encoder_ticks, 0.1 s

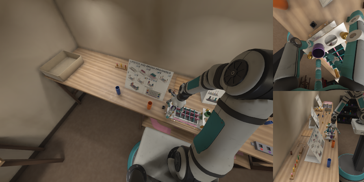R joints -8 22 132 0 27 98, 438 50 924, -2 -1 -100, -1 -100 1, 57, tips 0 -37 146, 108 -35 133, 21 29 147, -22 29 147, -109 -35 133. Torso joints 742. Base. Camera 9 213 1676, 52 20 -83, 36 -93 0
1962,2300,3544,2044,2357,3165,57,0,-37,146,108,-35,133,21,29,147,-22,29,147,-109,-35,133,742,0,0,2048

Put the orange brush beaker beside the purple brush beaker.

1963,2263,3545,2044,2396,3161,58,0,-37,146,112,-37,130,21,30,147,-22,29,147,-112,-36,130,742,0,0,2048
